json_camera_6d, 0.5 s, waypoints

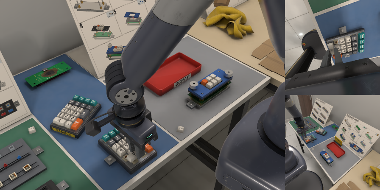R -14 130 791, 10 69 72, -68 -49 56, 15. Base. Camera 1477, 0 -75 -66
{"arm": {"position": [-0.014, 0.130, 0.791], "rotation": [-0.732, 0.538, -0.418, -0.675, -0.486, 0.555], "gripper": 0.015}, "base": [0.000, 0.000, 0.000]}

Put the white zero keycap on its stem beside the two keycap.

{"arm": {"position": [-0.013, 0.134, 0.795], "rotation": [-0.737, 0.535, -0.413, -0.669, -0.489, 0.560], "gripper": 0.010}, "base": [0.000, 0.000, 0.000]}
